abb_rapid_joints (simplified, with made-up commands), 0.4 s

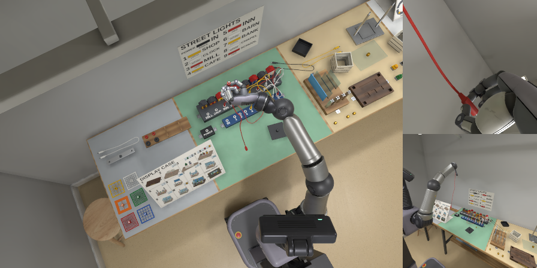R joints 163 7 13 49 52 -40 -146, 599 -52 796, 99 8 7, -8 100 0, 0, tips 15 30 89, 16 47 91, 5 38 53, -9 36 47. Torso joints 819. Base. Camera 221 141 1687, 28 -4 -96, -45 -89 -9
MoveAbsJ [162.9,6.6,13.4,49.5,52.0,-40.4,-146.4], v10, fine, tool0;
g_MoveTo 0.0;
Set_thumb [15.4,30.1,89.1];
Set_index [15.7,47.2,91.0];
Set_middle [5.4,37.8,52.9];
Set_ring [-8.6,36.4,47.1];
Set_torso [818.8];
Set_base [0.0,0.0,0.0];

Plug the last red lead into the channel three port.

Set_thumb [17.6,48.0,78.2];
Set_index [19.6,29.5,78.7];
Set_middle [5.4,37.8,52.8];
Set_base [0.1,0.2,0.0];
